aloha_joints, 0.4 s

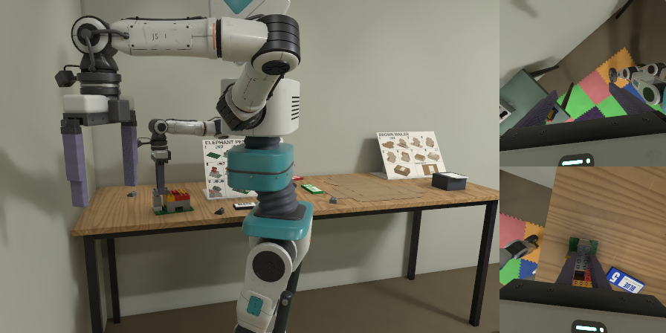R joints 66 27 -71 86 68 -95 15, 503 -131 878, 0 0 -100, 64 -77 0, 31. L joints 53 130 -55 106 113 -89 -18, 186 597 1092, 0 0 -100, 0 -100 0, 128. Torso joints 399. Base. Camera -221 1113 1257, 26 -95 -20, -96 -27 1
[0.934, 2.276, -0.951, 1.842, 1.980, -1.562, -0.310, 1.00, 1.155, 0.470, -1.241, 1.502, 1.190, -1.665, 0.255, 0.24, 0.399, 0.000, 0.000, 0.000]

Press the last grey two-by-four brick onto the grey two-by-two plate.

[0.931, 2.273, -0.950, 1.841, 1.979, -1.561, -0.307, 1.00, 1.146, 0.468, -1.253, 1.481, 1.191, -1.641, 0.242, 0.00, 0.400, 0.000, 0.000, 0.000]
